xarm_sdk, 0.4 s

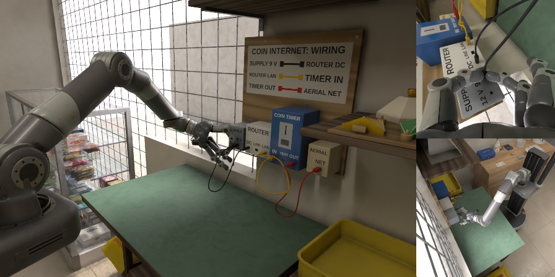R 804 -132 1035, 33 -88 -35, 12 41 -91, 4, tips 0 -16 159, 30 94 176, 0 11 161, -30 94 176. Camera -170 -693 1384, 79 55 -27, 58 -82 0
arm.set_servo_cartesian([803.7, -131.9, 1034.6, -111.1, 14.0, -165.0])
arm.set_gripper_position(20)
arm.move_thumb(0.0, -16.4, 158.7)
arm.move_index(30.3, 94.4, 176.2)
arm.move_middle(0.0, 10.5, 160.8)
arm.move_ring(-30.3, 94.3, 176.2)

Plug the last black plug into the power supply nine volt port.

arm.set_servo_cartesian([809.7, -135.4, 1034.2, -111.0, 14.0, -164.9])
arm.set_gripper_position(0)
arm.move_thumb(0.0, 3.5, 144.6)
arm.move_index(30.3, 94.7, 176.0)
arm.move_middle(0.0, -19.4, 137.9)
arm.move_ring(-30.3, 94.6, 176.1)
